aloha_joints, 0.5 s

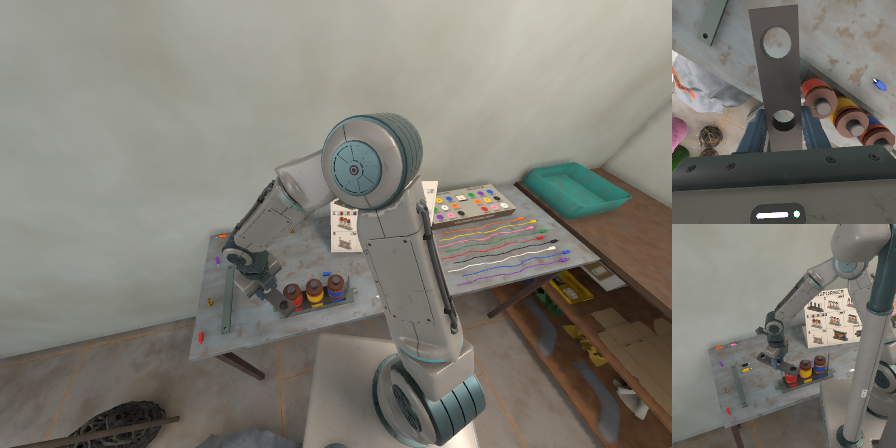R joints -33 31 36 118 -28 39 30, 267 388 191, 0 1 -100, 84 -54 0, 38. Torso joints 602. Base. Head 6 49. Camera 2 159 811, 66 7 -75, 10 -99 0
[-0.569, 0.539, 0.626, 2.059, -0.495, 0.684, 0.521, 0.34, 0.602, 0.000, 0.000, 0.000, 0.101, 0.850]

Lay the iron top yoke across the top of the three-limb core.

[-0.358, 0.509, 0.726, 2.154, -0.555, 0.667, 0.097, 0.24, 0.602, 0.000, 0.000, 0.000, 0.103, 0.851]
